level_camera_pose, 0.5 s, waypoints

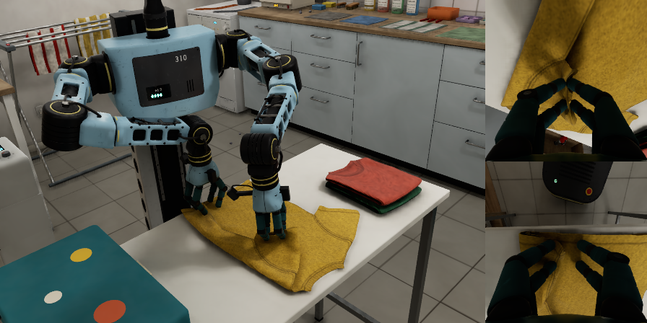R -140 669 1029, 2 100 2, 76 -3 65, 30, tips 19 -23 131, 19 23 131, -19 23 131, -19 -23 131. L 32 640 847, 11 99 -1, 20 -1 98, 0, tips 19 7 131, 19 -8 131, -19 -4 131, -19 12 130. Base. Camera 688, -3 47 88, 100 6 0
R465667507502600502576497565030t500500500i500500500m500500500r500500500 L508660462511599499520499598000t500500500i500500500m500500500r500500500 B500500500

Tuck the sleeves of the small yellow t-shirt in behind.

R465667507503600502576497565030 L508658461514599497521500598000t500467476i500544460m500541460r500458465
